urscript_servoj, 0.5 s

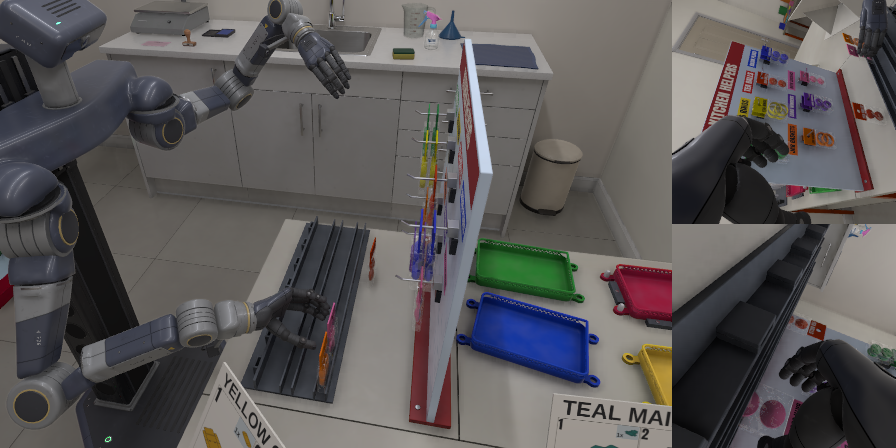R joints 74 31 -88 109 52 -37 -96, 550 -136 65, 93 -6 -37, 6 100 -1, 64, tips 14 7 124, 21 85 125, 3 86 126, -13 86 121, -27 88 109. L joints 71 91 -40 82 -70 85 120, 501 341 382, 60 0 -80, -30 93 -22, 64, tips 15 -7 125, 21 -86 126, 4 -86 125, -12 -86 122, -27 -89 109. Torso joints 450. Base. Camera 705 -726 788, -15 78 -60, 98 18 0
servoj([1.2902, 0.5389, -1.5280, 1.8971, 0.9004, -0.6393, -1.6719]) # right
rq_move(86) # right
set_thumb([0.014, 0.007, 0.124]) # right
set_index([0.021, 0.085, 0.125]) # right
set_middle([0.003, 0.086, 0.126]) # right
set_ring([-0.013, 0.086, 0.121]) # right
set_little([-0.027, 0.088, 0.109]) # right
servoj([1.2370, 1.5908, -0.6905, 1.4345, -1.2274, 1.4896, 2.0895]) # left
rq_move(86) # left
set_thumb([0.015, -0.007, 0.125]) # left
set_index([0.021, -0.086, 0.126]) # left
set_middle([0.004, -0.086, 0.125]) # left
set_ring([-0.012, -0.086, 0.122]) # left
set_little([-0.027, -0.089, 0.109]) # left
set_torso([0.450])
set_base([0.000, 0.000, 0.0000])

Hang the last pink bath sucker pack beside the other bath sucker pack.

servoj([1.2103, 0.6019, -1.4860, 1.8014, 1.0074, -0.5791, -1.7272]) # right
set_ring([-0.013, 0.085, 0.122]) # right
rq_move(87) # left
set_middle([0.004, -0.085, 0.125]) # left
set_ring([-0.012, -0.087, 0.122]) # left
set_base([0.000, 0.000, -0.0001])
